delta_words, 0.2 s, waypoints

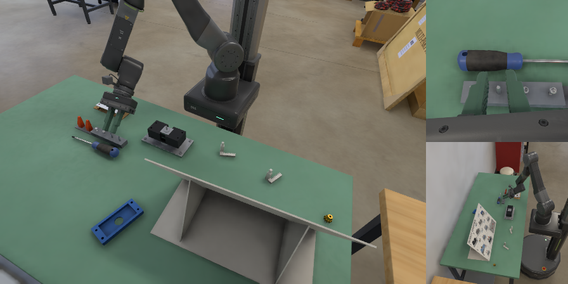R -320 554 581, -26 62 -74, -94 0 33, 20. Base. Camera 612, 5 71 70, 100 -7 0

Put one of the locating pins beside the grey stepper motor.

R down 11 away 1 B500500500
